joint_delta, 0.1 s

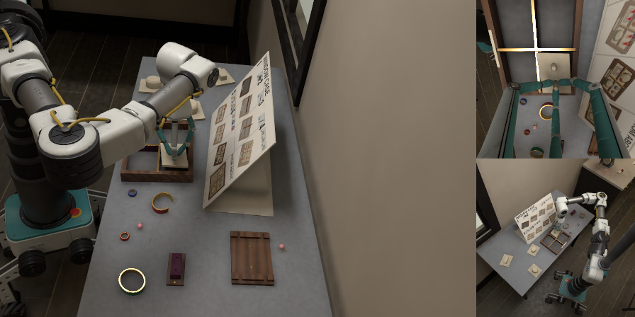R joints 109 84 -102 122 -88 91 -94, 383 -342 893, 0 0 -100, 67 -74 -1, 11, tips 0 -12 199, 11 6 199, -10 6 199. Torso joints 281. Base. Camera 124 -1174 1707, 36 64 -68, 92 -38 12

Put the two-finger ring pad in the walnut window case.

R494525499508497474504489t500503499i495497498m505498498 B500500500
